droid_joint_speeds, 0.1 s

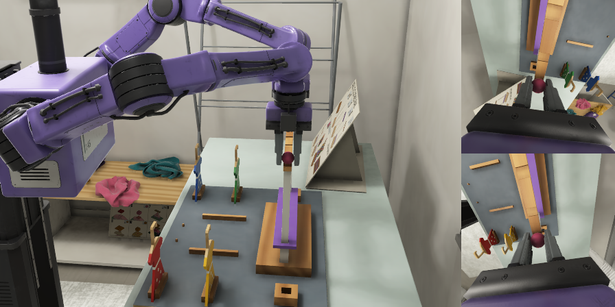R joints 119 18 63 69 90 102 -74, 584 -97 301, 1 0 -100, 100 -8 1, 27. L joints 137 -1 18 67 3 -87 131, 603 173 303, 3 18 -98, -100 9 -1, 25. Torso joints 734. Base. Camera 521 -1157 740, -5 93 -37, 100 5 -1

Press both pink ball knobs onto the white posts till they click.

[0.04, 0.01, 0.00, 0.00, 0.01, 0.04, -0.03, 1.00, 0.00, 0.00, 0.00, 0.00, 0.00, 0.00, 0.00, 1.00, 0.000, 0.000, 0.000, 0.00]
